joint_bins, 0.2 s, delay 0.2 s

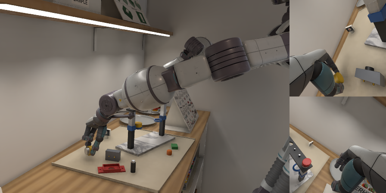R joints 91 40 -81 123 46 -90 80, 618 -42 1100, 0 0 -100, 100 -1 0, 43, tips 21 26 153, 34 90 155, 9 90 154. L joints 91 56 -105 69 100 -25 -35, 827 489 880, 16 21 -96, -79 61 0, 19, tips 21 -30 153, 23 -84 155, 9 -54 88. Torso joints 544. Base. Camera 303 1468 1327, 28 -94 -19, -95 -30 5

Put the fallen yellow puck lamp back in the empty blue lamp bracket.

128 128 128 128 128 128 128 93 128 128 128 128 128 128 128 128 128 128 128 128 129 127 128 129 8 128 128 128 128 128 128 128 128 126 128 128 128 128
